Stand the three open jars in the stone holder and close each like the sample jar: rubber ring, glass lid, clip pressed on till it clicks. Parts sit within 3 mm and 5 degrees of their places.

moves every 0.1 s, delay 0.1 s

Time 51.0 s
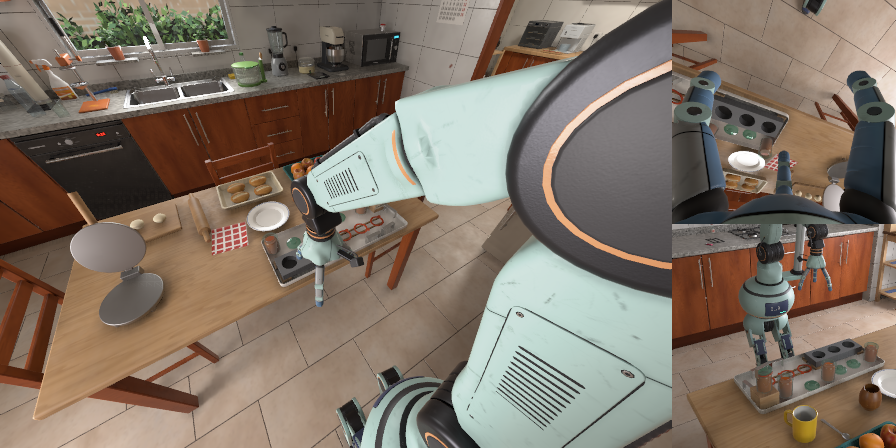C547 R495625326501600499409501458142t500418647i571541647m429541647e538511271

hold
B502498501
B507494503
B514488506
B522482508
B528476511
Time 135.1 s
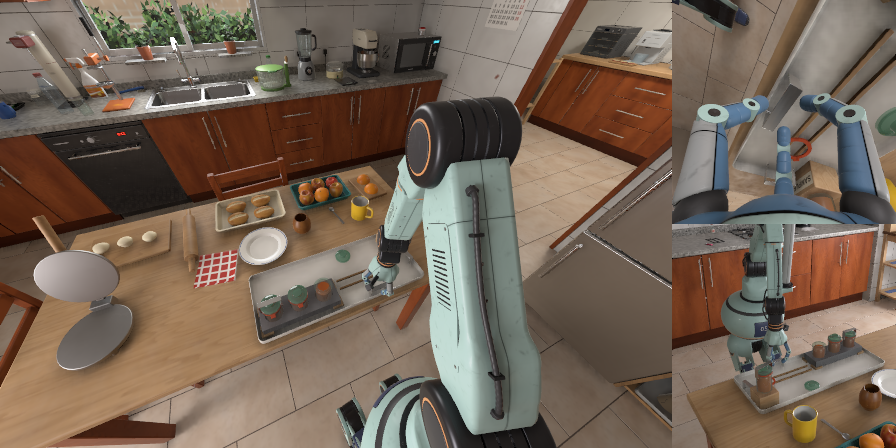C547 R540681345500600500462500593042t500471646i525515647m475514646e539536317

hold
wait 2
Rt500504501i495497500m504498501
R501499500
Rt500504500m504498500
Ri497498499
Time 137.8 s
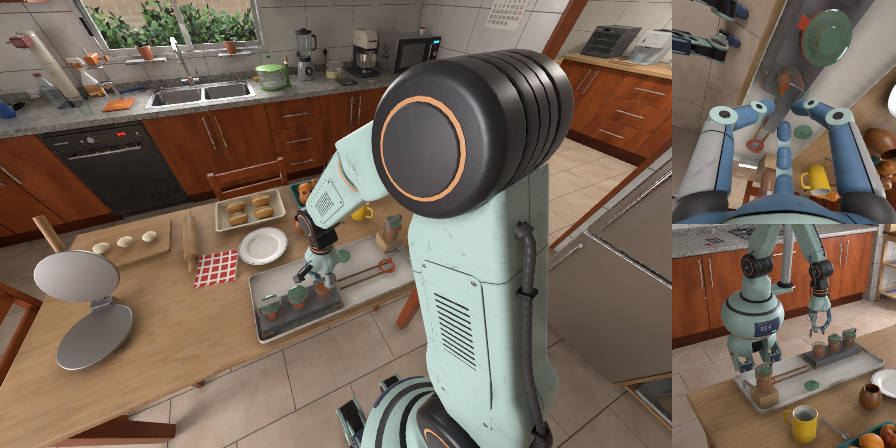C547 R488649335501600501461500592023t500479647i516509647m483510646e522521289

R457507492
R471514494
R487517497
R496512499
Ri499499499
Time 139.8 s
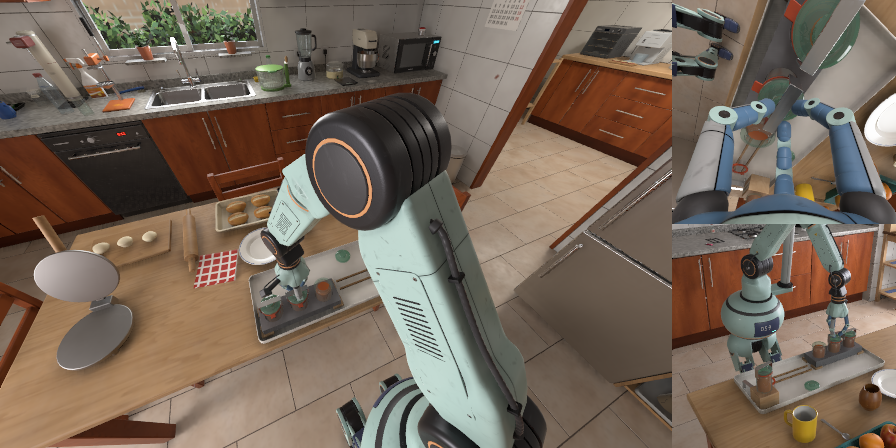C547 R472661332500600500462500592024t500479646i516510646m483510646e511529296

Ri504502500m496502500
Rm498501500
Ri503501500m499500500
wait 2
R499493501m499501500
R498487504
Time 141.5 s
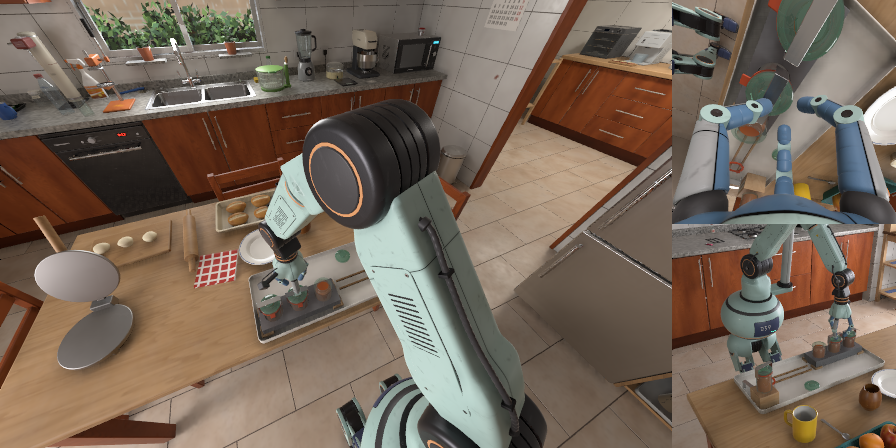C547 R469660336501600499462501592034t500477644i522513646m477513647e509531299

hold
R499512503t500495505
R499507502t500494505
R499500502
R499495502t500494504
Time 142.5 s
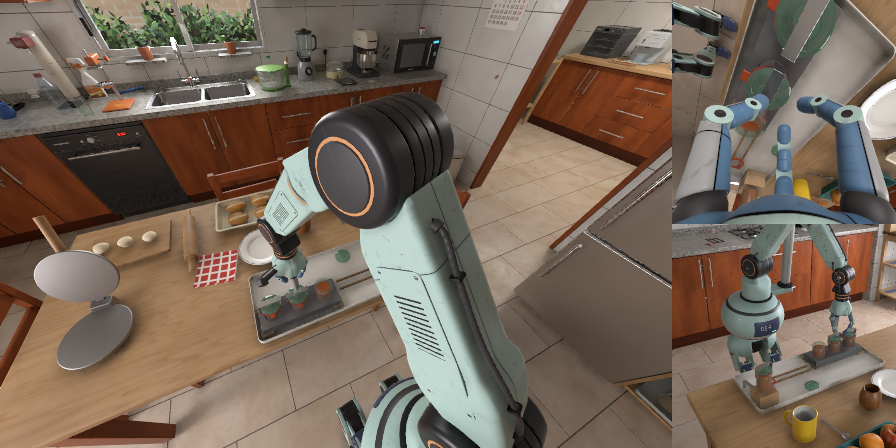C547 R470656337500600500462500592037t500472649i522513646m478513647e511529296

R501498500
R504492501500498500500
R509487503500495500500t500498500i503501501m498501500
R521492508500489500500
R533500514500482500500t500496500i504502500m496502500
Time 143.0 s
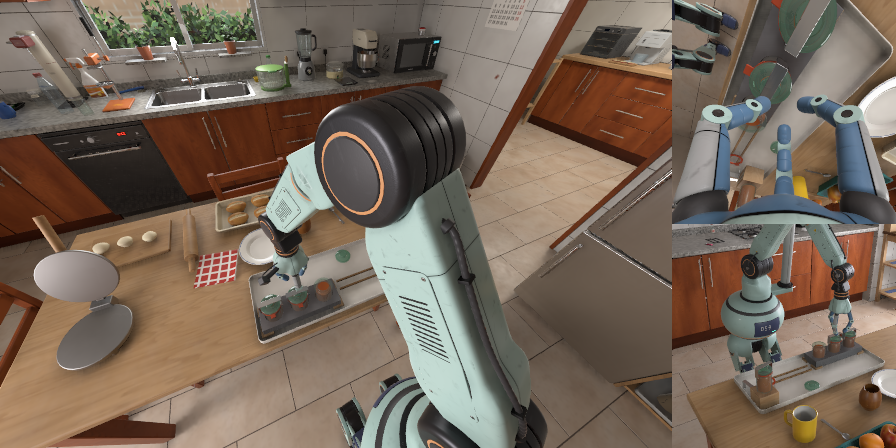C547 R473653338500600500457500590038t500473647i523513647m477514647e515526295

R539509517500478499500
R540513517500478499500t500496500i503502500m497502500
R539515517501478499500
R540515516501478499500t500497500i503502500m497502500
R540515516501478499500
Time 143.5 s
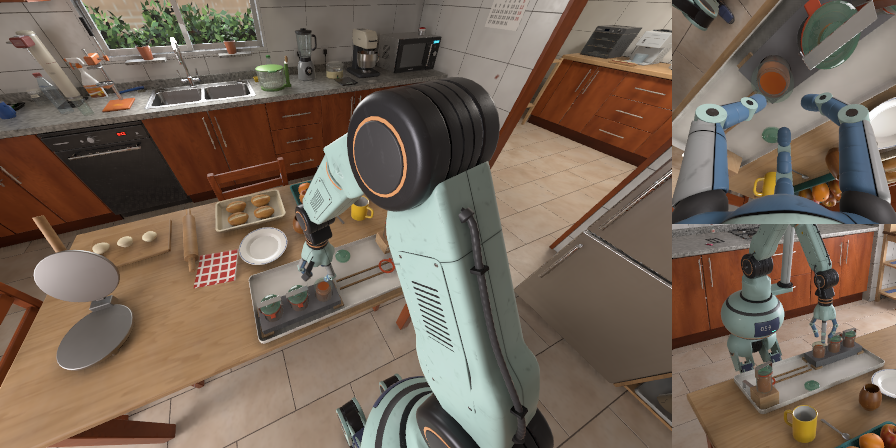C547 R493658346500600500425500566048t500468647i527516647m473516647e522527301

R540515517500477499500t500496500i504502500m496502500
R540515517500477499500t500497500
R540515517501478500500t500496500i503502500m497502500
R540515516501478500500
R540515516501478499500t500497500i503502500m497502500
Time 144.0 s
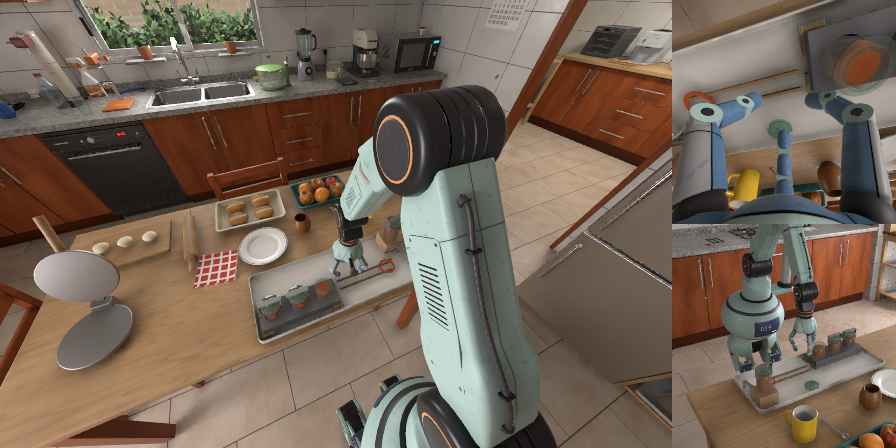C547 R515667355499600500404499530058t500463647i532518647m468519647e530532310

R539514516501478499500
R540515516500477499500t500497500i504502500m496502500
R540515517500477499500t500497500
R540515517501478499500t500496500i503502500m497501500
R539516516501479499500
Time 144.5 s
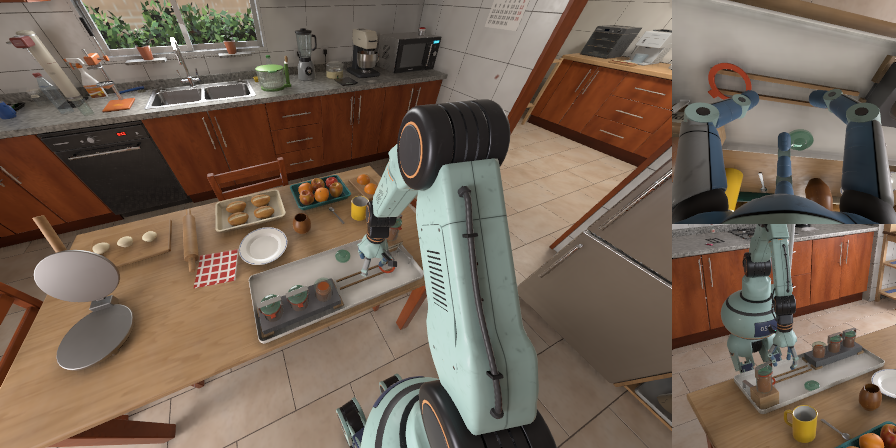C547 R537675364499600500401499488067t500459647i536520647m464521647e540538319

R536517514500480499500t500498500i502502500m498501500
R527516511500484499500
R517514507501490499500t500499500
R508508503i501500500
hold
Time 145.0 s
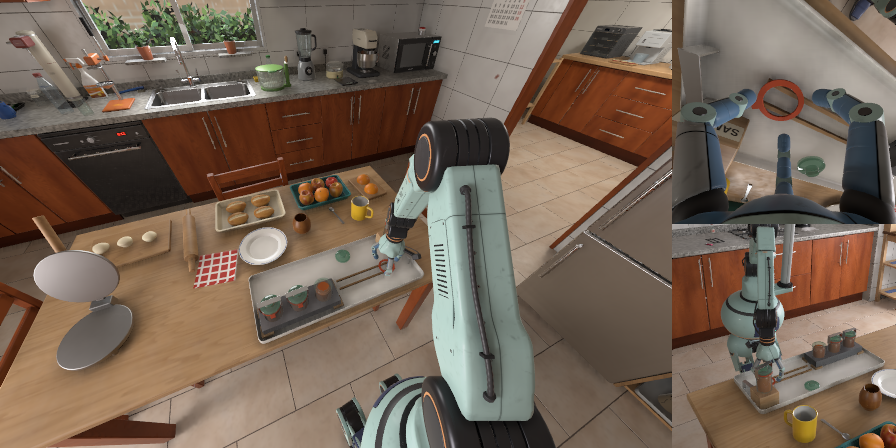C547 R551683370500600500408500461072t500456647i538522647m462522647e546545326

hold
R499500500
hold
hold
hold
R500505500
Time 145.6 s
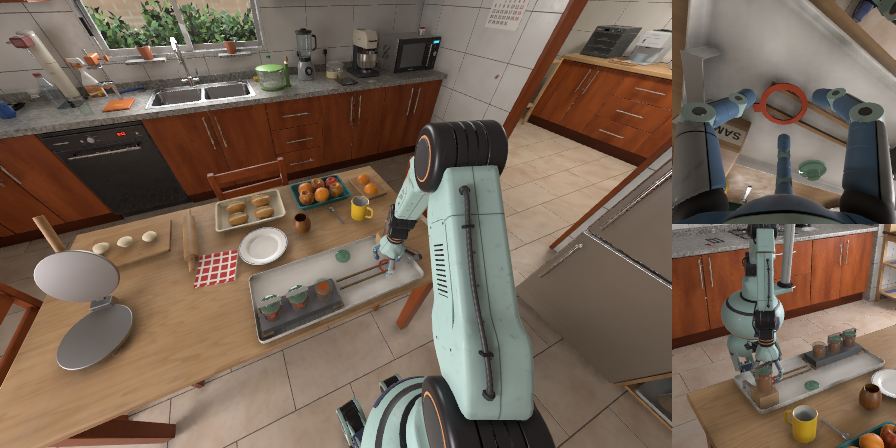C547 R552683370500600500408500461072t500456647i538522647m462522647e546545326

R500509501
R500511501
R500510500
hold
hold
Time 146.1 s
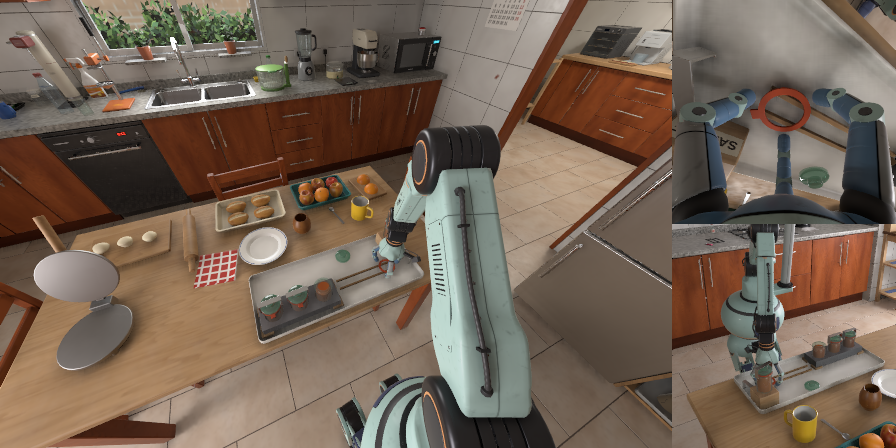C547 R552687370500600500408500461072t500456647i538522646m462522647e546549328

R500501500
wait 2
Rt500505500i496498500m505497499
hold
Rt500505500i496498500
Rt500504500i496498500m503498500
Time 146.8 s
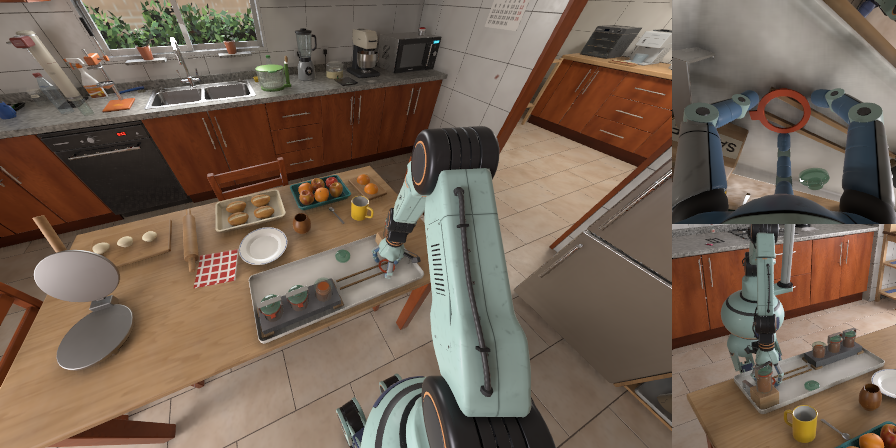C547 R552687370500600500408500461064t500460647i536521646m466519646e546549328

Ri496498500
Rt500501500i499500500m501500500
Rt500502500i499499500m502499500
Ri498499500
hold
Rt500502500m502499500
Ri497498500
Rm502499500
R499497500500501500500t500502499
R497490499500503500500i498499500
R491484495500509500500
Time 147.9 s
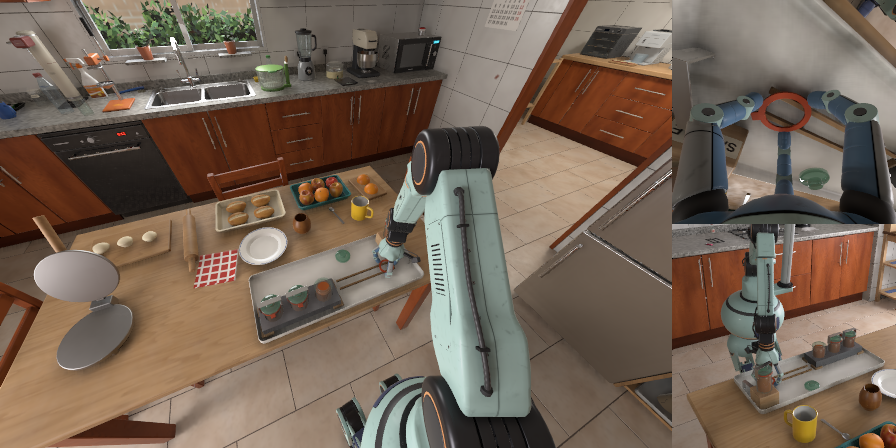C547 R551687370500600500408500461057t500464647i533519646m469518647e546548328

R482482490500518500500t500501500i499500500
R476484487500524500500m500499500
R474486486500527501500i500499500
R473487486500528501500
R473487486500529501500
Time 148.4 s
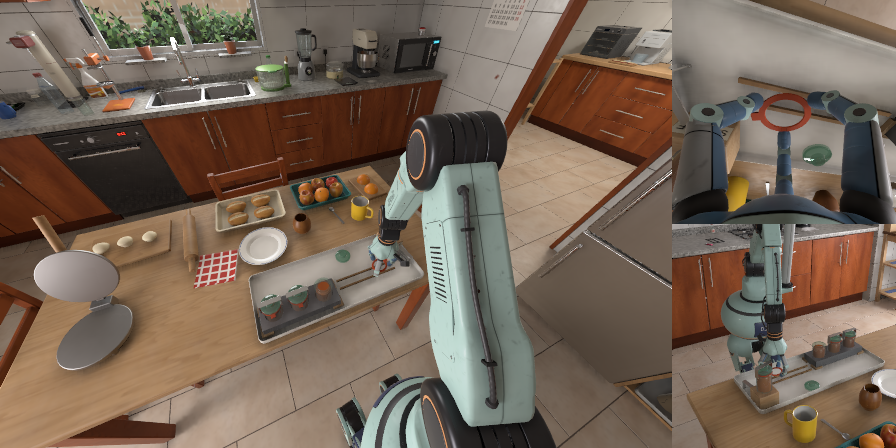C547 R540678364500600501400500500057t500465647i533519647m469518647e539539319

R472487486499529501500m501500500
R473488486499528501500
R473488486499528500500i499500500
R473488485500528500500
R472487485500529501500
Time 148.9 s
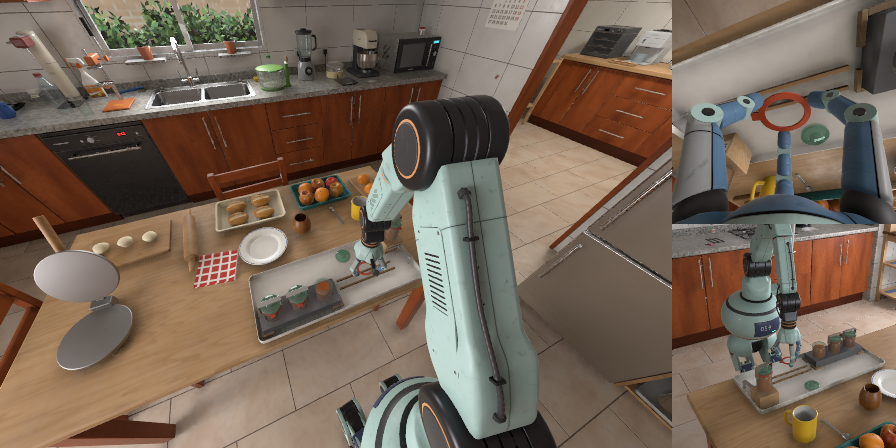C547 R525671356501600500414500551057t500465647i533519647m469518647e532533311

R473487486499529501500
R473487486499529501500
R473488486500528501500
R473488486500528501500
R472488485499529501500
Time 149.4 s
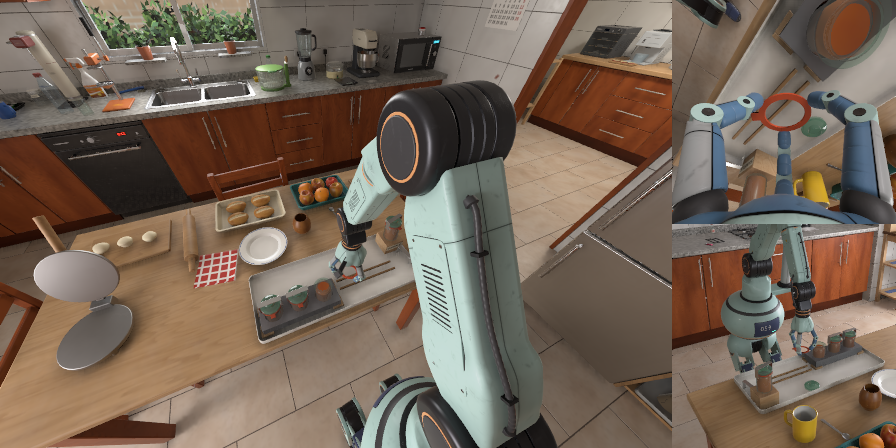C547 R511664349501600501453500588057t500465647i533519647m469518647e527528303

R472487485499529501500
R472488486499529501500
R473494486500528501500
R476502487500525500500
R482510490499519500500
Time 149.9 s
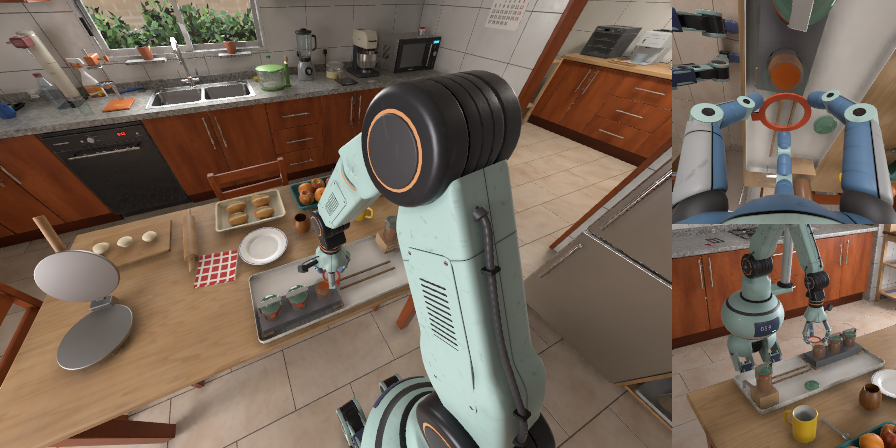C547 R496659341501600501504499600057t500465647i533519647m469518647e521526298

R489516495499511501500
R496514498500505501500
R499507499
hold
hold
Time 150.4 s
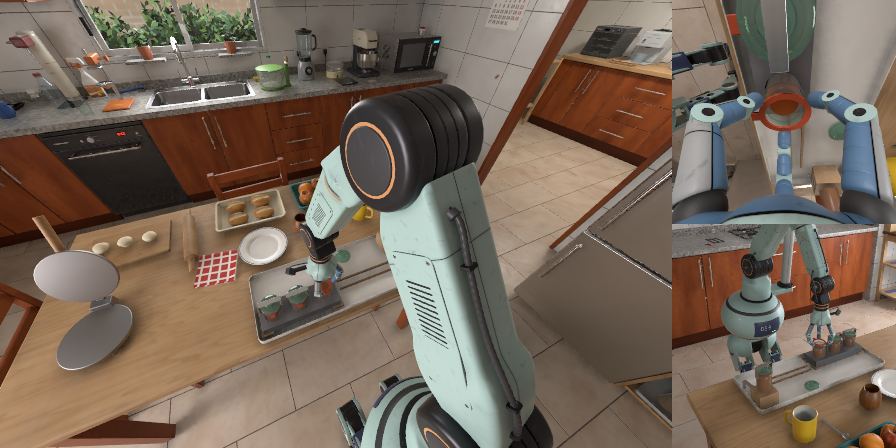C547 R492664339501600500519500598057t500465647i533519647m469518647e518528300

hold
hold
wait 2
R500501501499500498500
R500501501499501496500
R500501500499501495500
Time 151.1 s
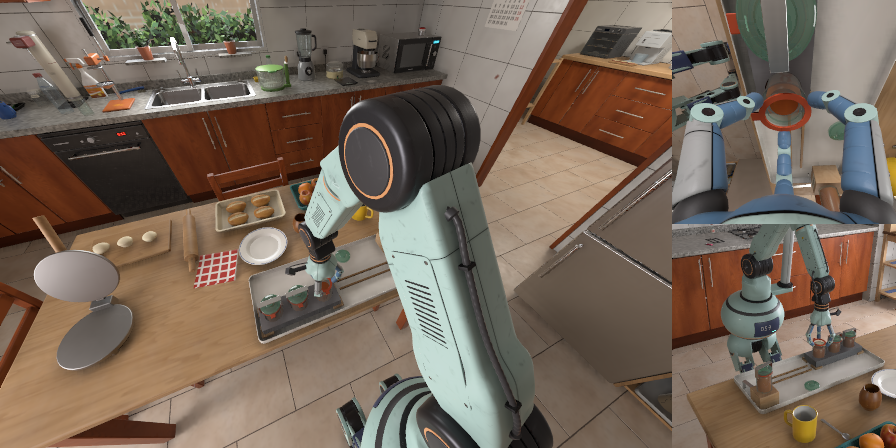C547 R492665339503600499519500598057t500465647i533519647m469518647e517529301

R500501500499501496500
R500503500499501496500
R500505500499501496500
R499508500499500498500
R499509500t500500499
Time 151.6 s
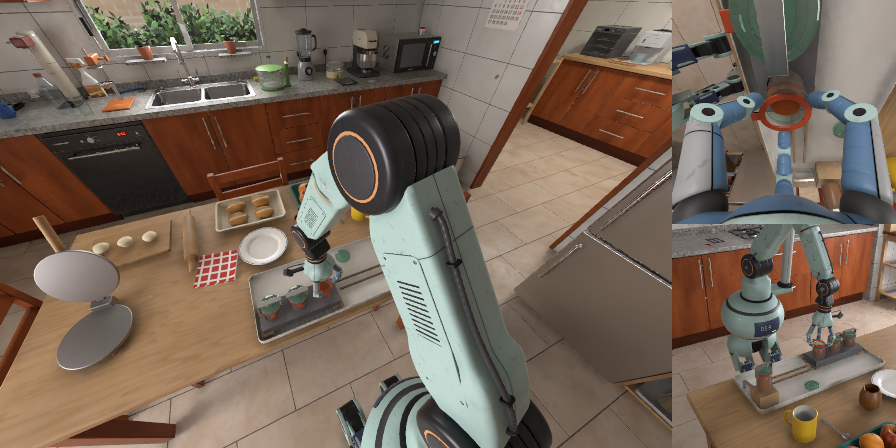C547 R492667339510599497521501598057t500465647i533519647m469518647e515532303

R500506500t500499500
Ri501500500m499501500
Rt500497501i503502500m497502500
Rt500496500i505503500m495503500
Rt500493500i505503500m494503500
